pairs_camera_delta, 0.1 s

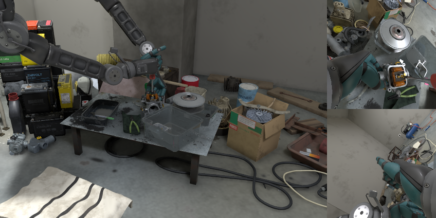R -27 -213 1262, 35 -46 82, 94 14 -32, 0, tips 66 95 80, 22 43 67, 5 44 67, -11 40 63. L -47 -39 1332, -33 86 -40, -76 -49 -42, 18, tips 14 -23 124, 15 -66 125, 7 -45 63, -10 -43 55. Base. Camera 639, 2 -89 -46

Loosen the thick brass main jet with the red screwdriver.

R: position x=-3 y=+6 z=+3 rotation rx=+0.5 ry=-0.1 rz=+0.3 thumb thumb_x=-2 thumb_y=+1 thumb_z=+0 index index_x=+0 index_y=+1 index_z=-4 middle middle_x=+0 middle_y=+2 middle_z=-5 ring ring_x=+0 ring_y=+2 ring_z=-3 | L: position x=+0 y=+1 z=-1 rotation rx=+0.0 ry=-0.1 rz=+0.0 grip=-15 thumb thumb_x=+4 thumb_y=-16 thumb_z=-3 index index_x=+2 index_y=+14 index_z=-4 middle middle_x=+0 middle_y=+0 middle_z=+0 ring ring_x=+0 ring_y=+0 ring_z=+0
